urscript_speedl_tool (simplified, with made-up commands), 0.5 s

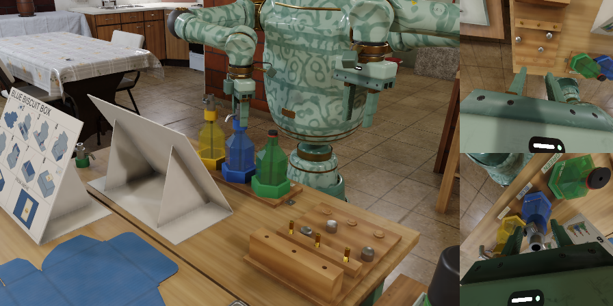R 31 394 1096, 0 100 0, 30 0 -96, 56. L 264 283 798, -2 100 0, -62 -1 78, 39. Base. Camera 590, 0 42 91, 100 -1 0

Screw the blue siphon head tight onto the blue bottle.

right: speedl(in_tool([0.001, 0.000, 0.000, 0.00, 0.00, 0.00]), a=5)
right: rq_move(143)
left: speedl(in_tool([0.000, 0.000, 0.000, 0.00, 0.00, 0.00]), a=5)
left: rq_move(165)
set_base([0.000, 0.000, 0.000])
